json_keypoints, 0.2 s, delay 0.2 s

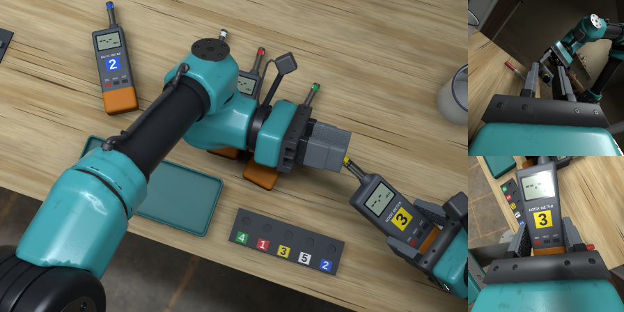R 579 -227 148, 38 61 -70, 85 -53 -1, 55. L 671 -109 183, -20 -97 14, -74 24 63, 27. Camera 491 11 920, 21 2 -98, 11 -99 0
{"right": {"points": [534.2, -299.7, 232.3, 547.5, -206.8, 148.7, 610.9, -246.2, 148.3]}, "left": {"points": [695.2, 6.9, 166.8, 653.3, -103.6, 198.1, 688.1, -115.1, 168.4]}}

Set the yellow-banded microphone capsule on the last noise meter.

{"right": {"points": [534.0, -299.7, 232.5, 551.5, -209.4, 148.9, 606.5, -243.5, 148.6]}, "left": {"points": [685.0, 7.2, 195.3, 663.2, -112.9, 202.0, 679.8, -109.1, 158.0]}}
